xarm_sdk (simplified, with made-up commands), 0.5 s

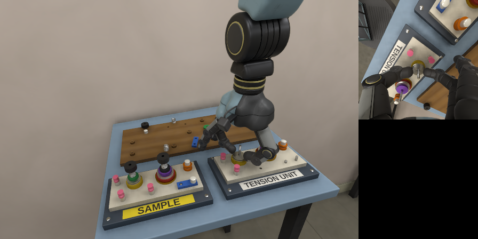R 487 -157 49, 3 0 -100, 100 0 3, 22, tips 0 -24 158, 30 95 176, 0 21 160, -30 95 176. Base. Camera 307 201 382, 64 -59 -50, -71 -70 -8
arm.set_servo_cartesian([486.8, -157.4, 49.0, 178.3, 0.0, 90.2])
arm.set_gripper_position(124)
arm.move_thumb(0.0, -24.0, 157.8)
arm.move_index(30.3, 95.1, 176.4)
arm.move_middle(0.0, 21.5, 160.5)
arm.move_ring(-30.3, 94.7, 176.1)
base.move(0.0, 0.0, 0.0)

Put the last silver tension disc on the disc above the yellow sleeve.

arm.set_servo_cartesian([487.1, -157.7, 48.3, 178.2, 0.0, 90.2])
arm.set_gripper_position(174)
arm.move_thumb(0.0, -27.6, 157.8)
arm.move_index(30.3, 106.2, 170.4)
arm.move_middle(0.0, 26.3, 160.4)
arm.move_ring(-30.3, 105.2, 170.6)
